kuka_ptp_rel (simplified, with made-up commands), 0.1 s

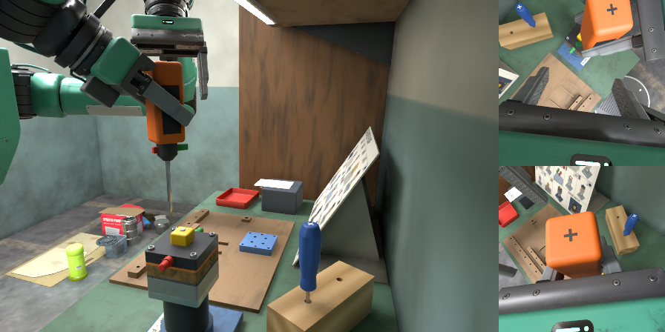R joints 116 50 -102 121 -104 45 -138, 593 -95 345, 59 52 -62, 66 -75 1, 42. L joints 86 17 -53 98 86 -100 8, 568 -27 376, 15 -42 -89, -94 -34 0, 90. Torso joints 641. Base. Camera 736 -549 387, -8 97 -24, 100 8 1

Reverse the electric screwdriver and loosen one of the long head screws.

R: PTP_REL {A1 -0.38, A2 -0.14, A3 -0.11, A4 0.00, A5 -0.62, A6 -0.18, A7 0.32}
R: GRIP(32.0)
